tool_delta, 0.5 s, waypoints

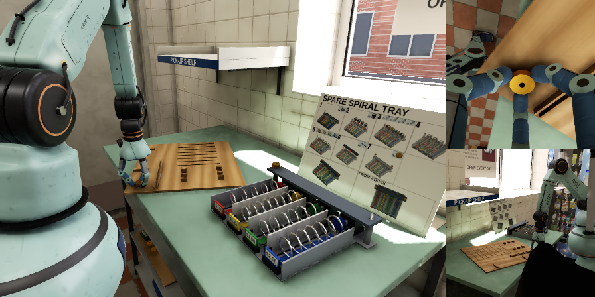R -282 425 828, 0 100 0, 95 0 30, 26, tips 0 -19 147, 19 11 146, -19 11 146. Base. Camera 451, 0 35 94, 100 0 0

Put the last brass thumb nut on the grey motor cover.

R500500496500501499481t500514494i483491492m517491492 B499501500
